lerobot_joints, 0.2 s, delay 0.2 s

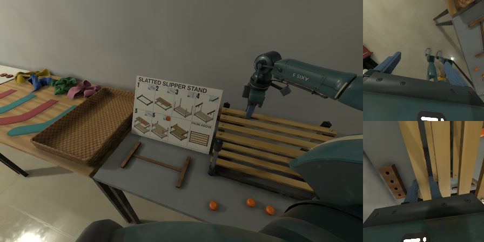R joints 67 78 -69 89 -94 89 -35, 428 -493 1007, 0 0 -100, -72 70 0, 27. L joints 117 68 -102 112 -76 98 -136, 399 318 1144, 0 0 -100, 0 -100 0, 110. Torso joints 473. Base. Camera 105 -36 1407, 67 -32 -67, -43 -90 0
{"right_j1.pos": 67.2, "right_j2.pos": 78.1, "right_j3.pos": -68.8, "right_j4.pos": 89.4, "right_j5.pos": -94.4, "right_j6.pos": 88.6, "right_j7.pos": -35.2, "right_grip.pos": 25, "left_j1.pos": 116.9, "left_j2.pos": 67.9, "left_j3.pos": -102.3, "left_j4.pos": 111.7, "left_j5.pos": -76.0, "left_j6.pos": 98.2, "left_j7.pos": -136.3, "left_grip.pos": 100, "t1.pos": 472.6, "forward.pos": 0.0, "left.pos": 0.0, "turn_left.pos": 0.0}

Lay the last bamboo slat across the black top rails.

{"right_j1.pos": 67.1, "right_j2.pos": 78.3, "right_j3.pos": -68.7, "right_j4.pos": 89.3, "right_j5.pos": -93.9, "right_j6.pos": 88.2, "right_j7.pos": -35.5, "right_grip.pos": 36, "left_j1.pos": 116.9, "left_j2.pos": 67.9, "left_j3.pos": -102.3, "left_j4.pos": 111.7, "left_j5.pos": -75.9, "left_j6.pos": 98.2, "left_j7.pos": -136.2, "left_grip.pos": 100, "t1.pos": 472.6, "forward.pos": -0.1, "left.pos": -0.2, "turn_left.pos": 0.0}
